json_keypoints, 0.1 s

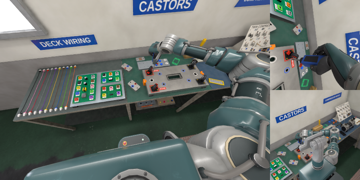R 639 -263 261, 29 -40 -87, 79 61 -1, 36, tips 13 22 124, 22 72 125, 4 73 126, -13 73 122, -27 88 110. Base. Head -10 60. Camera 120 -17 716, 49 -8 -87, -17 -98 0
{"arm": {"points": [603.7, -214.9, 364.9, 617.0, -279.9, 261.1, 661.0, -246.0, 260.4], "thumb": [12.9, 22.0, 123.6], "index": [21.7, 72.2, 125.2], "middle": [3.8, 72.9, 125.8], "ring": [-12.7, 73.4, 122.0], "little": [-27.3, 87.9, 109.6]}, "base": [0.0, 0.0, 0.000], "head": [-0.175, 1.046]}

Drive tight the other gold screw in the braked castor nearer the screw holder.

{"arm": {"points": [608.2, -209.1, 393.6, 626.0, -270.2, 289.8, 658.8, -246.9, 289.6], "thumb": [14.1, 63.4, 105.9], "index": [20.5, 47.4, 117.5], "middle": [4.2, 58.1, 120.6], "ring": [-12.7, 66.7, 120.4], "little": [-27.0, 87.9, 109.7]}, "base": [0.0, -0.2, 0.000], "head": [-0.173, 1.045]}
